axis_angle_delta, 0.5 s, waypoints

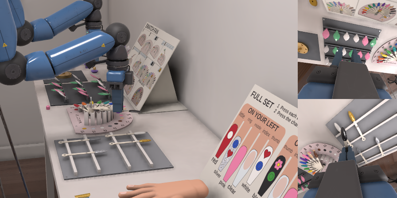R 453 -162 103, 0 -1 -100, -40 -92 1, 7. L 472 375 134, 1 0 -100, 0 -100 0, 31. Base. Camera 148 -1572 594, 26 92 -31, 96 -27 1

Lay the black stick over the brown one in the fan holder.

right position: -1.3 13.9 -0.4; rotation: 0.03 0.00 -1.00 20.4; gripper: 0.0
left position: 0.0 0.0 0.0
base: 0.0 0.0 0.0
